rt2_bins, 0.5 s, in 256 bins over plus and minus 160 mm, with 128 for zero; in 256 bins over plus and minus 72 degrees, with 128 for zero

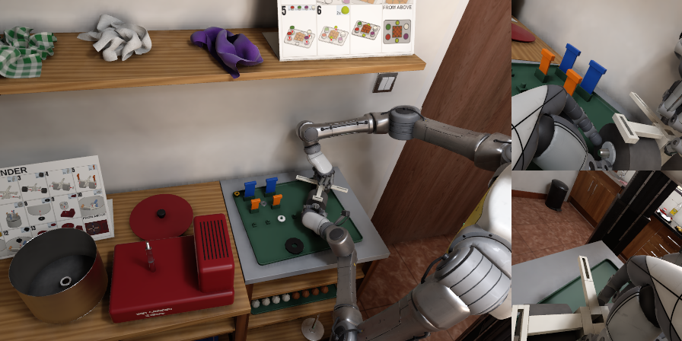R 624 -153 912, -2 -4 -100, -98 18 1, 18, tips 15 28 133, 17 77 135, 7 48 68, -11 46 60. L 580 -62 868, 36 -81 -47, -91 -41 0, 11, tips 15 -31 134, 16 -71 136, 7 -47 81, -11 -44 72. Base. Camera 176 842 1915, 46 -58 -67, -74 -67 7

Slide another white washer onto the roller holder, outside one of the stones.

0 128 128 130 128 128 128 246 128 128 129 128 128 128 128 128 128 128 128 128 134 153 132 157 140 111 193 128 132 128 128 125 128 128 128 128 128 128 128 128 128 128
